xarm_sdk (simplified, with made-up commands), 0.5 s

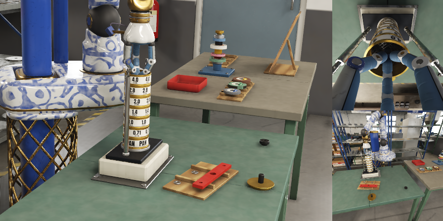R 94 -312 1038, 0 0 -100, 91 41 0, 5, tips 0 -9 147, 11 7 147, -9 5 146. Base. Camera -350 -1828 1384, 32 91 -28, 95 -32 4
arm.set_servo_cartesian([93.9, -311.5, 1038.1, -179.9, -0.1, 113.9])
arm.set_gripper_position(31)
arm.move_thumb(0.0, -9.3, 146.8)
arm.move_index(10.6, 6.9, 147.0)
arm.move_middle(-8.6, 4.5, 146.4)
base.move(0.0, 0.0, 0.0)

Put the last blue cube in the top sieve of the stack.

arm.set_servo_cartesian([93.8, -311.6, 1049.9, -179.9, -0.1, 113.9])
arm.set_gripper_position(87)
arm.move_thumb(0.0, -15.1, 146.7)
arm.move_index(13.1, 7.2, 146.9)
arm.move_middle(-12.6, 7.5, 146.4)
